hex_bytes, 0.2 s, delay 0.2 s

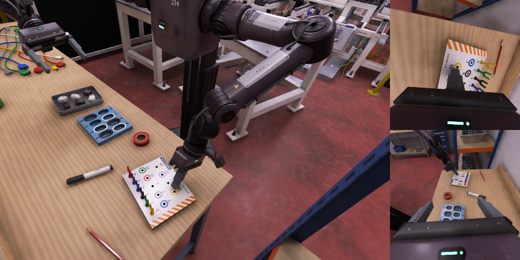R -372 318 596, 71 53 -46, -55 1 -84, 110. L -6 560 334, -34 86 -38, -58 -51 -64, 0. Camera 1410, 7 69 72, 100 -10 0

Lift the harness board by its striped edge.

8047FB80380180080000086977B7BD7F97F5804FF2
